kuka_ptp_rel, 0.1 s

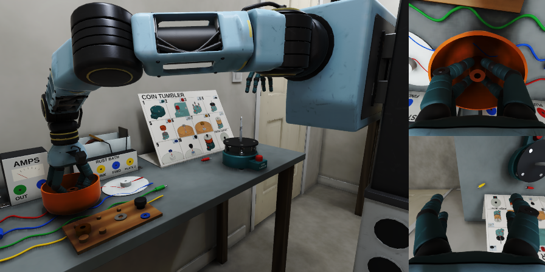R joints 108 63 -92 102 -79 103 130, 459 -296 273, 0 0 -100, 0 100 0, 112, tips 19 -66 131, 19 66 131, -19 66 131, -19 -66 131. L joints 90 65 -112 71 -82 69 100, 497 479 38, 0 -1 -100, -9 100 -1, 10, tips 18 14 131, 19 -12 131, -19 -14 131, -19 14 131. Torso joints 688. Base. Camera -149 628 321, 70 -67 -23, -69 -72 -1

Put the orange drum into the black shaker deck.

L: GRIP(3.7)
L: SET_thumb({thumb_x 0.0, thumb_y -1.0, thumb_z 0.1})
L: SET_middle({middle_x 0.0, middle_y 1.1, middle_z 0.0})
